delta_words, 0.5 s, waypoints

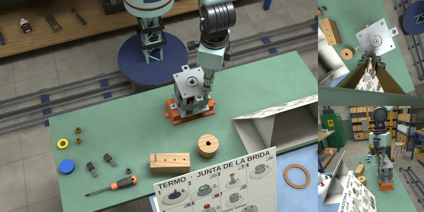R 154 1064 764, 1 100 -1, 30 1 95, 8. Base. Camera 1286, -2 85 53, 100 3 0

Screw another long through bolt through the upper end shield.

R down 1 cw 47 close 7 B500501500
